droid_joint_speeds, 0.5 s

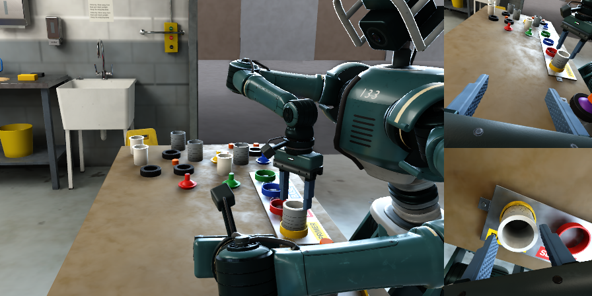R joints 99 8 -97 121 -85 80 77, 260 29 93, -1 0 -100, 58 -82 -1, 60. L joints 67 73 -73 75 -25 87 -95, 448 336 161, -1 -94 -34, -100 1 0, 82. Torso joints 387. Base. Camera 509 903 490, -8 -95 -29, -100 8 1

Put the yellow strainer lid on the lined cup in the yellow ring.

[0.03, 0.01, 0.03, 0.01, 0.04, 0.03, 0.00, 0.37, 0.00, 0.00, 0.00, 0.00, 0.00, 0.00, 0.00, 0.26, 0.000, 0.000, 0.000, 0.000]
